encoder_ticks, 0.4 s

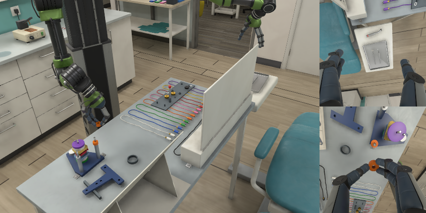R joints 8 5 116 30 -92 139, 516 -222 186, 0 0 -100, -75 -67 0, 13, tips 0 -16 144, 12 15 146, -12 14 146. L joints 50 81 3 -29 -112 -48, 472 758 314, -1 0 -100, -99 -10 1, 126, tips 0 75 145, 12 -74 147, -12 -74 147. Torso joints 746. Base. Camera 1492 -518 909, -71 44 -55, 55 83 -3
2136,2105,3363,2384,1005,3633,13,0,-16,144,12,15,146,-12,14,146,2613,2967,2080,1721,770,1502,126,0,75,145,12,-74,147,-12,-74,147,746,0,0,2048

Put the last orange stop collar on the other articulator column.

2271,2211,3231,2415,994,3562,0,0,-7,141,12,7,143,-12,7,143,2614,2967,2080,1721,771,1501,126,0,75,145,12,-74,147,-12,-74,147,746,0,0,2048
